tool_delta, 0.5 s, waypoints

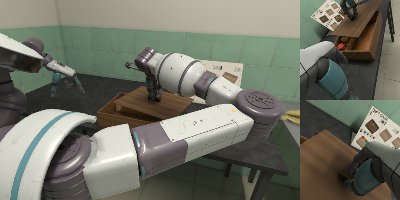R 30 400 875, 1 100 1, 47 -1 88, 11, tips 22 44 153, 28 77 154, 6 76 153. L -402 377 855, 0 100 0, -92 0 -39, 84, tips 21 14 152, 21 -127 154, 9 -54 93. Base. Camera 1334, 1 43 90, 100 -3 0

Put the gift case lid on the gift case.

R559478505500500485489t504532486i501478492m500488495 L500500500500500500501t500500500i500498499m500500500 B500500500
